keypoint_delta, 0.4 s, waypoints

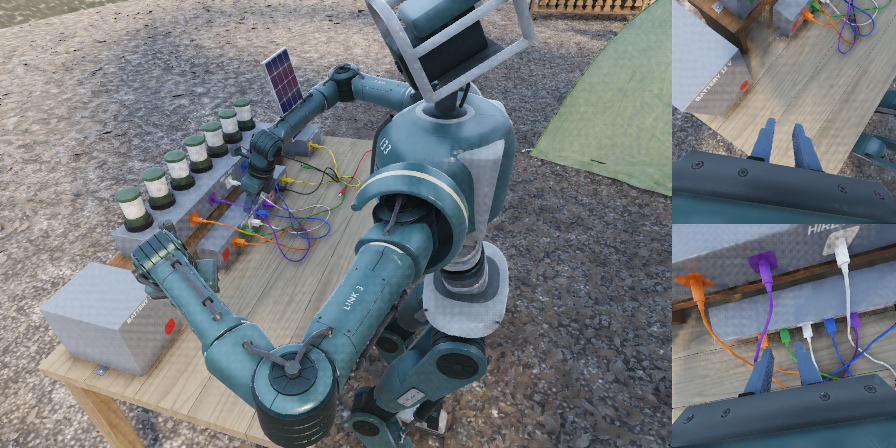R -266 677 988, -36 93 12, 31 0 95, 30. L -285 590 569, -6 88 47, 99 1 12, 25. Base. Camera 813, -3 61 79, 100 5 0

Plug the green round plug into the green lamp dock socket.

R555463529498500500499500500 L499500501501500499501501498 B500500500
